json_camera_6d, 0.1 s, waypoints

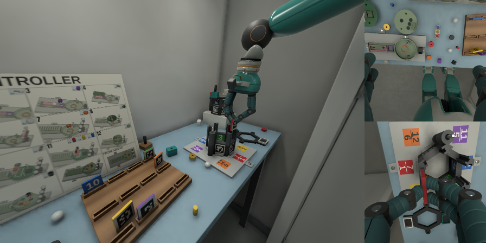R 182 -11 417, -6 91 41, -66 -34 67, 0, tips 0 -9 144, 12 7 146, -12 7 146. L -312 -45 25, 0 93 36, 74 -24 63, 126, tips 0 75 145, 12 -74 147, -12 -74 147. Base. Head -42 21. Camera 289, 0 -93 -36
{"right": {"position": [0.182, -0.011, 0.417], "rotation": [-0.747, 0.230, -0.623, -0.662, -0.345, 0.666], "gripper": 0.000, "thumb": [0.000, -0.009, 0.144], "index": [0.012, 0.007, 0.146], "middle": [-0.012, 0.007, 0.146]}, "left": {"position": [-0.312, -0.045, 0.025], "rotation": [-0.670, -0.266, 0.693, 0.743, -0.240, 0.625], "gripper": 0.126, "thumb": [0.000, 0.075, 0.145], "index": [0.012, -0.074, 0.147], "middle": [-0.012, -0.074, 0.147]}, "base": [0.000, 0.000, 0.000], "head": [-0.734, 0.366]}

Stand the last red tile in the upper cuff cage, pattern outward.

{"right": {"position": [0.180, -0.001, 0.420], "rotation": [-0.753, 0.222, -0.620, -0.655, -0.352, 0.669], "gripper": 0.000, "thumb": [0.000, 0.021, 0.125], "index": [0.012, -0.018, 0.132], "middle": [-0.012, -0.016, 0.133]}, "left": {"position": [-0.312, -0.045, 0.026], "rotation": [-0.670, -0.266, 0.693, 0.743, -0.239, 0.625], "gripper": 0.126, "thumb": [0.000, 0.075, 0.145], "index": [0.012, -0.074, 0.147], "middle": [-0.012, -0.074, 0.147]}, "base": [0.000, 0.000, 0.000], "head": [-0.727, 0.364]}
